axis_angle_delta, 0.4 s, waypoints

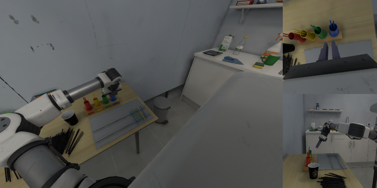R 752 -230 143, 50 -3 -87, -11 -99 -3, 13. Base. Camera 234 -56 570, 58 -50 -64, -66 -75 0

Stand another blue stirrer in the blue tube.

position: -3.3 -2.8 -2.6; rotation: 0.12 0.99 -0.08 17.7
base: 0.0 0.0 0.0
